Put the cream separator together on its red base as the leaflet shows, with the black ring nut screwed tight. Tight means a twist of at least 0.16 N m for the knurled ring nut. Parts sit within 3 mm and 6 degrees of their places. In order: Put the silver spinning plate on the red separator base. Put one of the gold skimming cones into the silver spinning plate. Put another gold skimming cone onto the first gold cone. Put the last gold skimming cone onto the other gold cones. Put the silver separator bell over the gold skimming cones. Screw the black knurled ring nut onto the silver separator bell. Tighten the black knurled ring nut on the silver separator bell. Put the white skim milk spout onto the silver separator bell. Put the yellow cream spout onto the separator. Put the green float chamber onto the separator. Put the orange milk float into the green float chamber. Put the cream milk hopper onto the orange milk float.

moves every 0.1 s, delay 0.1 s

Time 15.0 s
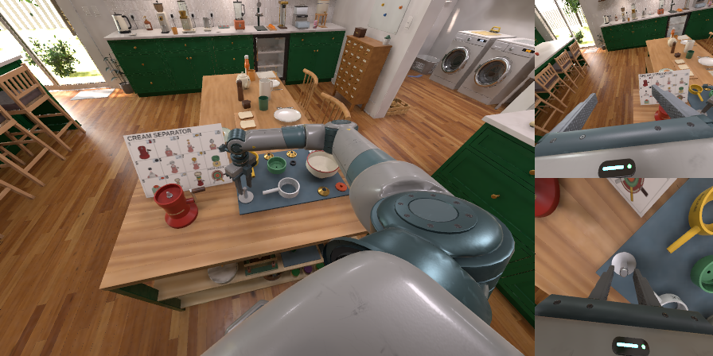C549 R478665377501600500565500576045e562588370 L363529289469547583594503534128e348550177 E464548

hold
hold
R501500500
R501500500500500500460
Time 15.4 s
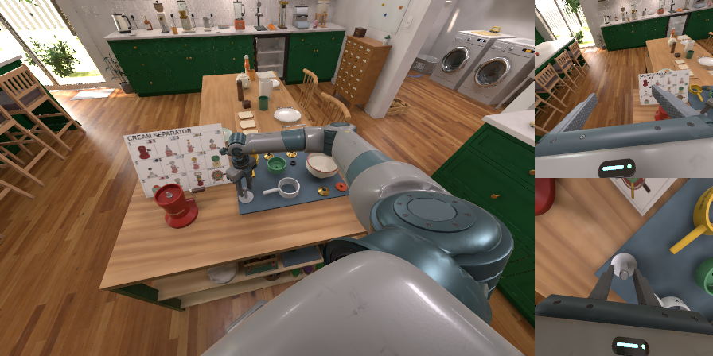C549 R478667377500600500565500576045e562589370 L363529289469547583594503534128e348550177 E464548

R501500500500500500460
R501499499500500500476
hold
hold
hold
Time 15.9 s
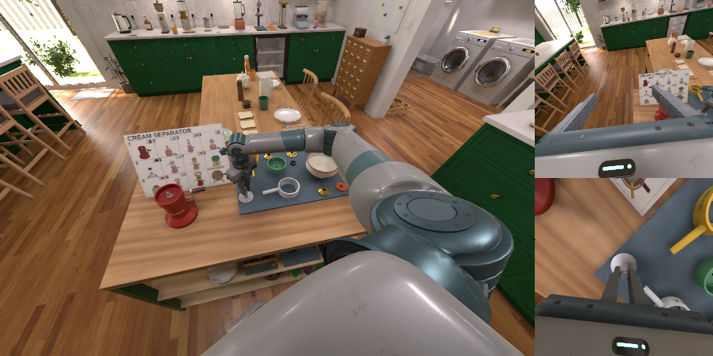C549 R478668377501600500565500576019e562589370 L363529289469547583594503534128e348550177 E464548

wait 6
R501490500
R501479500
R498462499
R494449497
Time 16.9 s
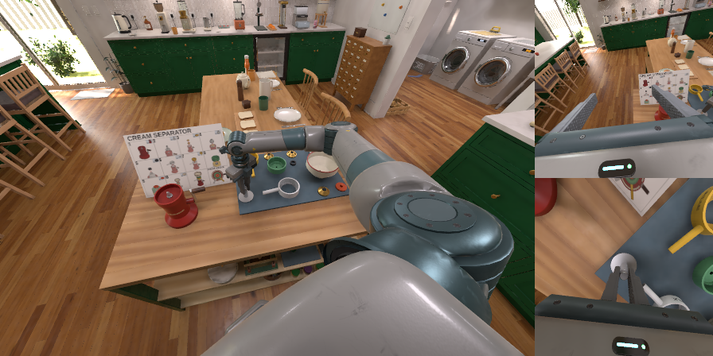C549 R478663377500600500565500576019e563587371 L363529289469547583594503534128e348550177 E464548

R486439495500499500500
R479435493e478471510
R469436491e467470510
R462440489
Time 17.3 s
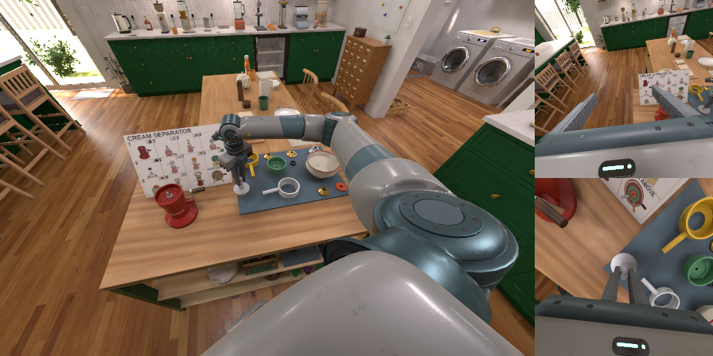C549 R473644376500600500565500576019e558579373 L363529289469547583594503534128e348550177 E464548

R455445486
R450451485500499500500
R445456483
R441462482
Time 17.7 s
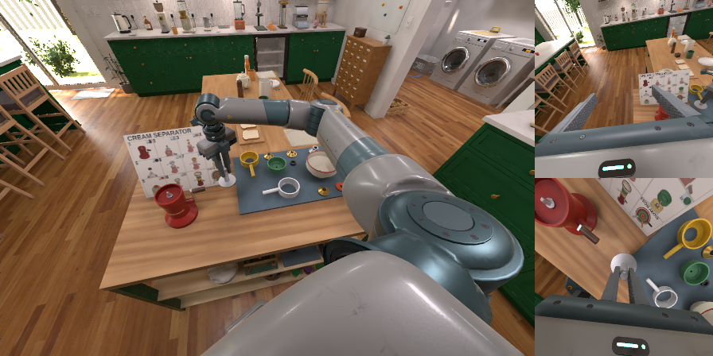C549 R460630372501600500564500577019e547573375 L363529289469547583594503534128e348550177 E464548

R438467481
R436472481
R435477481501499501500
R434482480
